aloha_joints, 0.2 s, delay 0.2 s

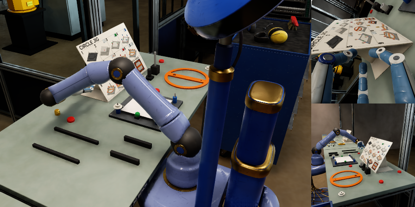R joints 2 43 17 81 -88 97 -53, 611 -168 131, 5 -98 -17, 5 17 -98, 28, tips 0 -22 147, 19 11 147, -19 11 147. Torso joints 377. Base. Camera -188 770 747, 37 -76 -53, -90 -44 0
[0.043, 0.743, 0.296, 1.409, -1.530, 1.691, -0.925, 0.20, 0.000, -0.022, 0.147, 0.019, 0.011, 0.147, -0.019, 0.011, 0.147, 0.377, 0.000, 0.000, 0.000]

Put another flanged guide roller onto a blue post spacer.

[0.032, 0.761, 0.267, 1.414, -1.572, 1.709, -0.947, 0.20, 0.000, -0.022, 0.146, 0.019, 0.011, 0.147, -0.018, 0.011, 0.147, 0.377, 0.000, 0.000, 0.000]
